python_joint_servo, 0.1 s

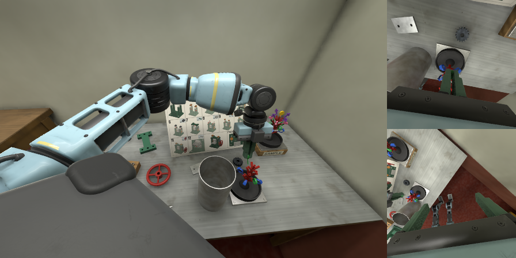R joints 138 37 -82 77 -76 115 -136, 535 -257 384, 0 0 -100, 0 -100 0, 110. L joints 120 21 -98 79 112 -83 97, 528 64 142, -20 -17 -96, 65 -76 0, 6. Torso joints 425. Base. Head 36 41. Camera 172 49 522, 61 44 -66, 59 -81 0
right.servo_j([2.402, 0.643, -1.423, 1.336, -1.328, 2.014, -2.372])
right.gripper.move(0.110)
left.servo_j([2.099, 0.364, -1.713, 1.379, 1.946, -1.445, 1.686])
left.gripper.move(0.006)
torso.move(0.425)
base.move(0.000, 0.000, 0.000)
head.move(0.630, 0.717)

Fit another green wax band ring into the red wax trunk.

left.servo_j([2.089, 0.360, -1.716, 1.387, 1.939, -1.431, 1.696])
left.gripper.move(0.000)
